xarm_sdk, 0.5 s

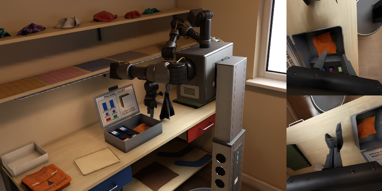R 404 -119 1045, 8 -2 -100, 22 98 0, 2. L 399 102 952, 14 -2 -99, -85 50 -13, 44. Base. Camera -683 1385 1746, 62 -70 -36, -77 -64 -7
right.set_servo_cartesian([404.2, -118.8, 1044.7, -180.0, 4.8, 167.5])
right.set_gripper_position(14)
left.set_servo_cartesian([398.5, 102.2, 952.1, -172.5, 2.8, -120.1])
left.set_gripper_position(338)
base.move(0.0, 0.0, 0.0)

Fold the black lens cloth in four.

right.set_servo_cartesian([403.9, -119.5, 1087.8, -179.9, 4.8, 167.5])
right.set_gripper_position(18)
left.set_servo_cartesian([398.5, 102.4, 951.8, -172.4, 2.7, -120.1])
